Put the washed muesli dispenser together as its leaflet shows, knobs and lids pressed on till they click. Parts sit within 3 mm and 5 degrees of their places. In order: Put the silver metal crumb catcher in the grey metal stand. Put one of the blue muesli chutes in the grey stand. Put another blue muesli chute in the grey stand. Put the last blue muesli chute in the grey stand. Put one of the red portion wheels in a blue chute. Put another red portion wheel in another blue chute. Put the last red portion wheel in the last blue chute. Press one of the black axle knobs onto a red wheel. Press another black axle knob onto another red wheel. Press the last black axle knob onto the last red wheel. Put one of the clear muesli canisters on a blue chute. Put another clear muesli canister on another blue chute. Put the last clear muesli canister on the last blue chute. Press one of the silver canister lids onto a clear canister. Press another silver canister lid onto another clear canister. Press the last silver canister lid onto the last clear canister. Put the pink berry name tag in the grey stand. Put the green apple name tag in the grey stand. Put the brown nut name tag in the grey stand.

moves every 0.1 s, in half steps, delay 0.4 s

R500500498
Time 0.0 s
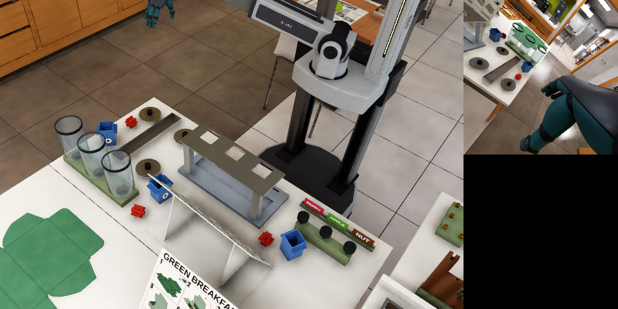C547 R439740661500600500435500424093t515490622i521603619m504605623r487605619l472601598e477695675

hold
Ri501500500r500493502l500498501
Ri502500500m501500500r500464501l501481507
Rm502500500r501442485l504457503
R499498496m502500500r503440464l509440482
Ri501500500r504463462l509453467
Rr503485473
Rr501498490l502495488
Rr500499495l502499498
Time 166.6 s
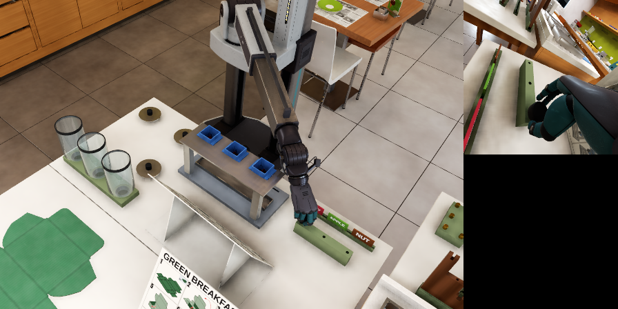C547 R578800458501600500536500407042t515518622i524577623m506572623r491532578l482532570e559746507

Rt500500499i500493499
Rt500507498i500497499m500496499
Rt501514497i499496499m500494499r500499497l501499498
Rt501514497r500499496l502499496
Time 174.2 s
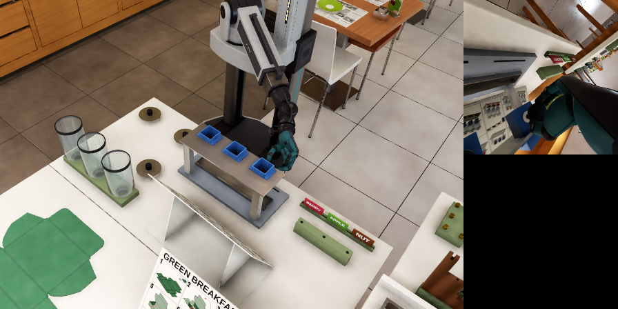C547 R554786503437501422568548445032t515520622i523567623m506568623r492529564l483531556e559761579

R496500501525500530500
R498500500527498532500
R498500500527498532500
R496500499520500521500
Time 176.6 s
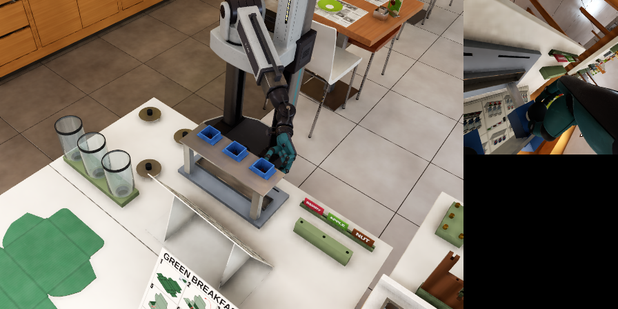C547 R551787501437501422567551446036t516519622i524569623m506570622r492529565l483531557e558761576

R513498516t500497500r500501504l499501510
R516498522t499501500i500502500m500502500r499501503l499501505
R514500522r499501503l500501504
R508500515
Rr500501503
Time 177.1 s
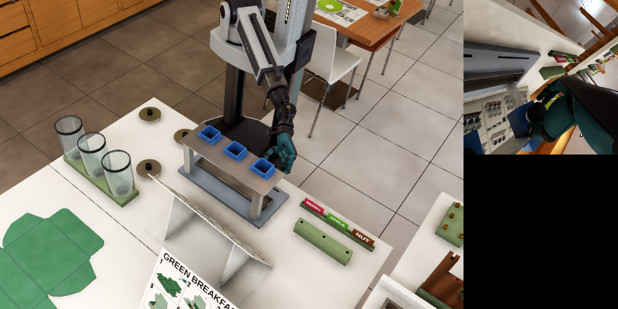C547 R552787502437501422567551446052t516512622i523579623m506579623r492529570l483531561e558761577

Rr500501503l500501502
hold
Ri500501500
Rt500494501i500509499m500503500r500500502l501500501
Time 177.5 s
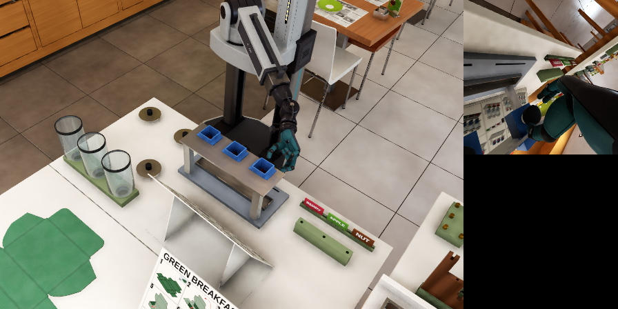C547 R555787506437501422567551446054t515513622i523581623m506582623r491531574l482532568e561761581

Rt499478501i500521495m500517498r498508516l500501505
Rt498463494i499539484m499533492r495539536l495520527
Rt500460484i498535481m498538485r495574531l488557531
Rt499473484i498526482m498531484r497589503l487582504
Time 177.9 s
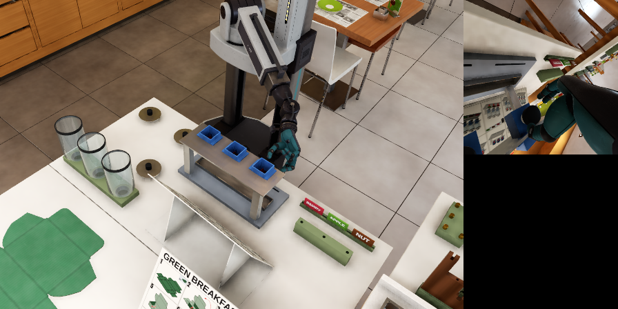C547 R556787506437501422567551446054t515513622i523582623m506582623r492532577l481533569e561761581

Rt499486488r501562487l491568481
Rt501495495m499509494
Rt502498497r501508494l501510489
R498496500500502498500t502501499i500497502m500498502r500498502l502502498
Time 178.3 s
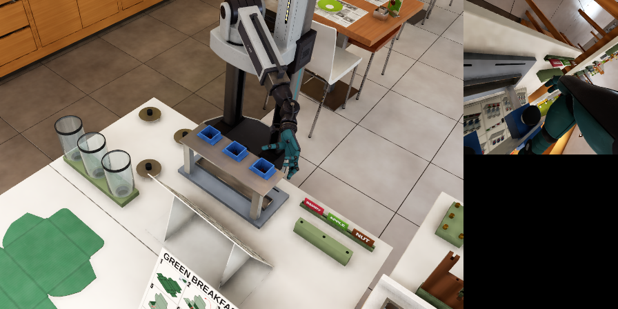C547 R556787506437501422567551446093t514471614i522622606m505619612r486586616l473570603e561761581

R498484500501506494500t501504502i500494506m500494506r500493506l502498504
R498466502504512487500t500508505i500491508m500491508r500490509l502495507
R495440507507520481500t500508508i500489509m500492507r500495504l502493508
R487422510508524474500t500508507i500494504m500494504r500495504l501497504
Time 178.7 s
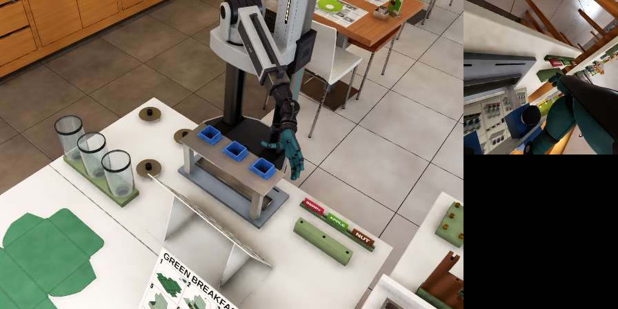C547 R556787506437501422567551446093t515463606i521630599m504632604r488631600l468621579e561761581

R477416510508526472500t500503503i500496503m500495503r500496503l501497503
R467420507508528474500t500504502i501500500m500499500
R455428507508528474500i500498501m500499500
R440434506506528475500t500498499i500499501m500499501
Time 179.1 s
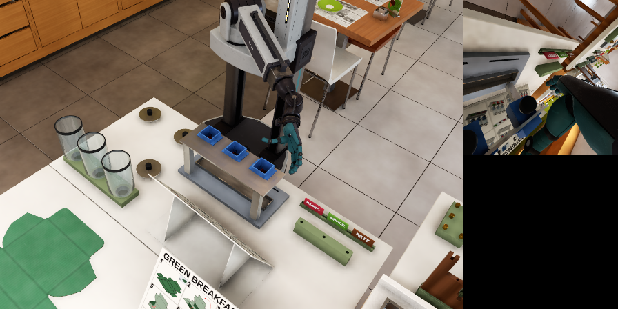C547 R555778507430510430566546441093t515472612i521619609m504622612r488622608l471616587e563753580

R428444503504528475500t500501500
R415452503504528473500t500502501i500499501
R403460503504528473500t500501500i499500500
R393468503504528473500i500500499
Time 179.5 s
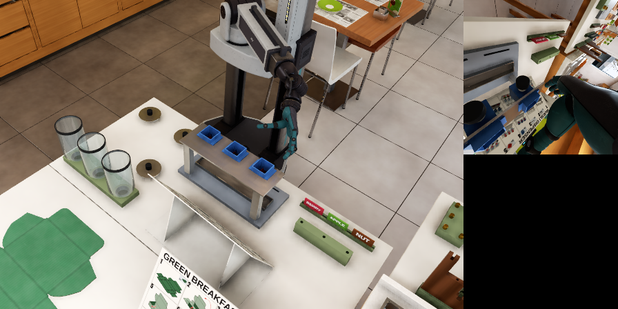C547 R549764509422527444562538432093t515476616i522617610m504619613r488619611l471614589e561735578

R387478502502528475500i500501500
R385486504502526477500
R383492504500524478500t501500500
R383496504500522478500i500499500
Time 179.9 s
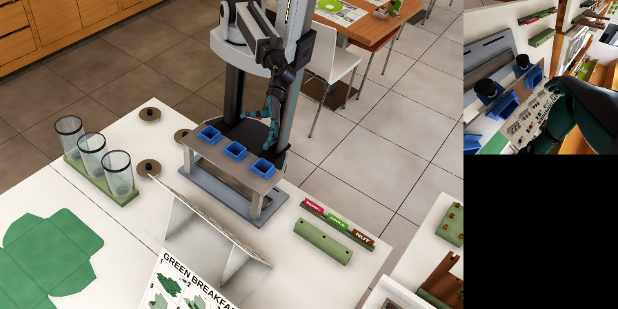C547 R529754511420546463553528420093t515477616i521616611m504618615r488618611l471614589e550722575

R386502506501520480500
R384504508499520480500
R384504508499520482500
R384506508499520482500
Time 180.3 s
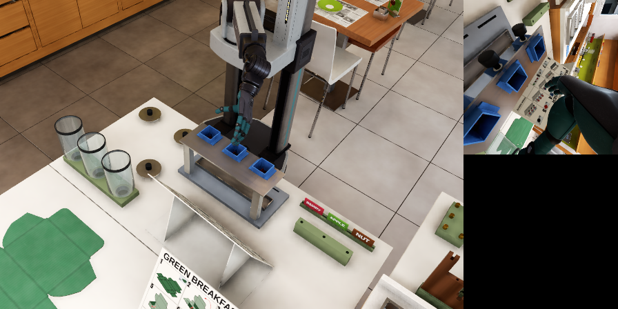C547 R505751512424561478542521412093t515477615i521617611m504618615r488618611l471614589e531716571

R384508510499520480500
R385508512499520480500
R385506514499520482500
R385506514499520482500
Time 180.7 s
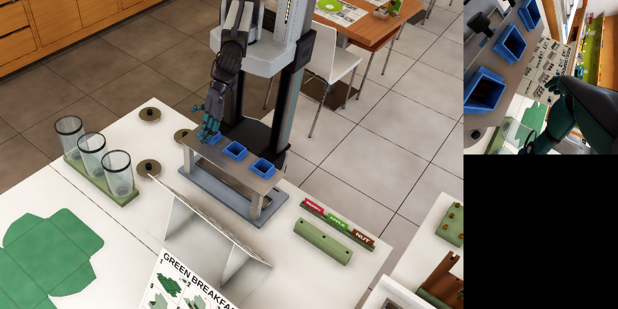C547 R482753514431571488532515406093t515477615i521616611m504618615r488618611l471614589e511714570

R385508516499518480500
R383508517499518480500
R385506518499520480500
R383506519499520480500
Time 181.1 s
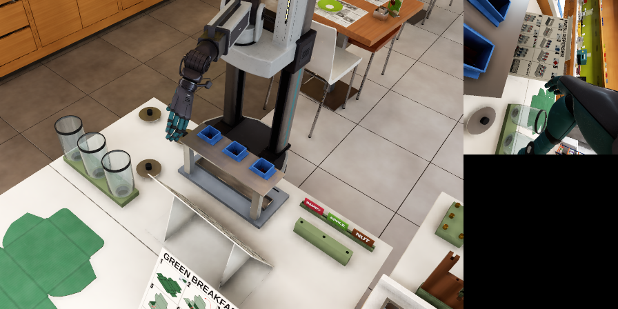C547 R458755517441581497520511403093t515477615i521616611m504618615r488618611l471614589e490713568

R386506520499520480500
R384506521499520482500
R384506521501520480500
R383508519501520480500
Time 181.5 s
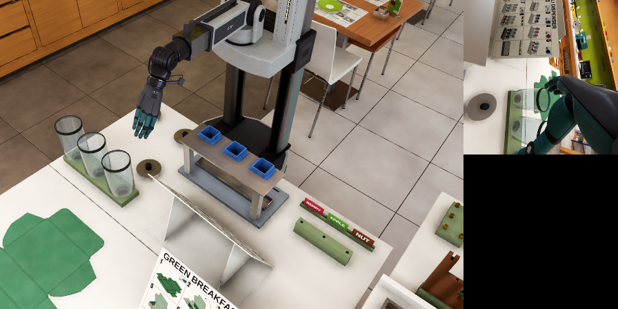C547 R435757521454589504508508401093t515477615i521616611m504618615r488618611l471614589e467712568

R385510518499520480500
R383512519499520480500
R385512518499520480500
R385514516499520480500
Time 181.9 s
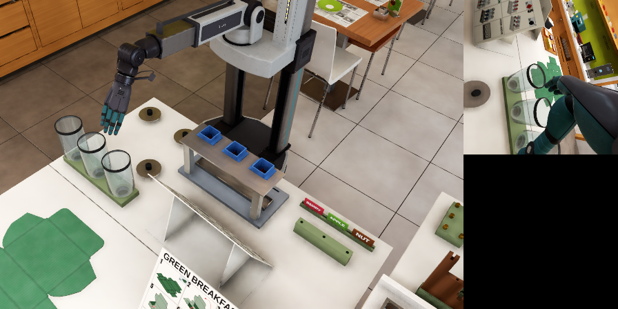C547 R411758525470595509494508400093t515477615i521616611m504618615r488618611l471614589e443711568

R387520514499520480500
R391524513499520480500
R414524510499518482500
R440524507500514486500
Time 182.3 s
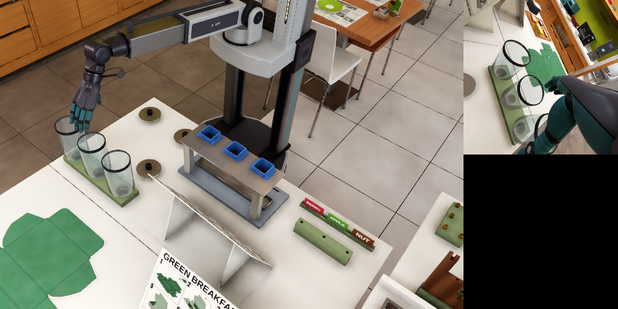C547 R391761529484598512483509402093t515477615i521616611m504618615r488618611l471614589e418711568

R472516502
R490504502500504498500
R500498500
hold
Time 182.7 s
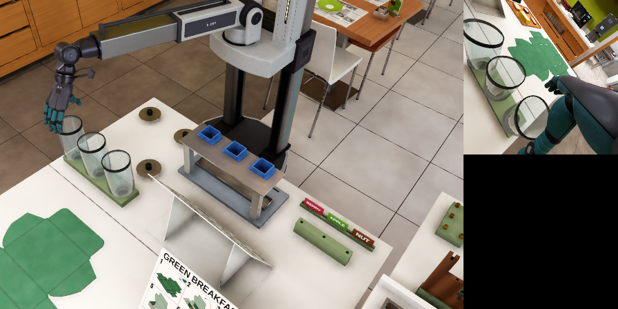C547 R369765531501599512471512405093t515477615i521616611m504618615r488618611l471614589e393714568

hold
hold
hold
R502500500
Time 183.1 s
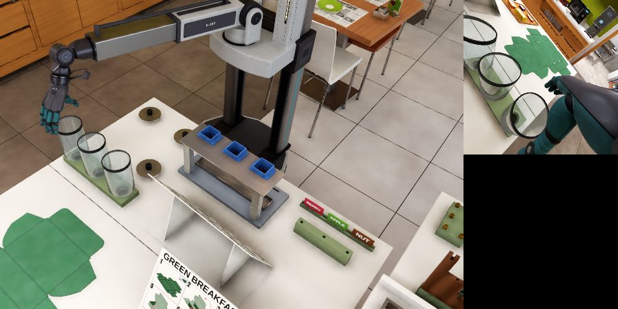C547 R366767532505599512468513406093t515477615i521616611m504618615r488618611l471614589e389716568

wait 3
R500518500t500504501i500497502m500497502r500496502l500497503
R502538498498500500500t500505502i500496503m500495503r500495503l500496504
R502548498t500505502i500496503m500495503r500496503l500495504
R500544500t500504502i500496503m500496503r500497502l500495504
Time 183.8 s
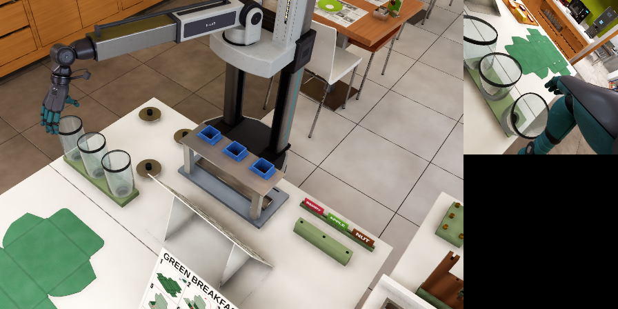C547 R366767532505599512468513406093t515477615i521616611m504618615r488618611l471614589e389716568

R500526500t500502501i500495503m500496503r500496503l500496503
R500512500i500494503m500496503r500496503l500495503
Rt500502501i500494503m500495503r500496503l500495503
Rt500503502m500495503r500494503l500496503
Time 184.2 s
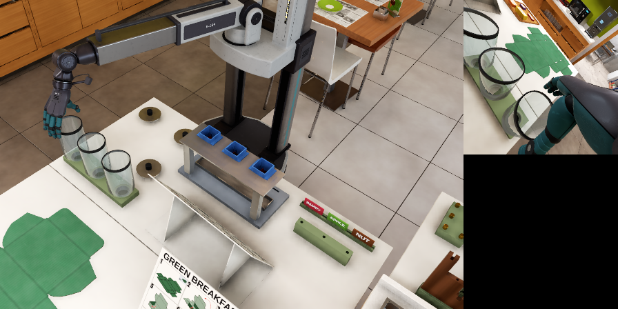C547 R367774531504599511468512406093t515481617i521613614m504613618r488614614l471610593e390721568

R498498500t500504502i500496502m500494501r500492502l500497502
Rt500503502m500494501r500493501
Rt500504502i500497501m500495500r500495500l500498501
Rt500504501i500502499m500495500r500496500
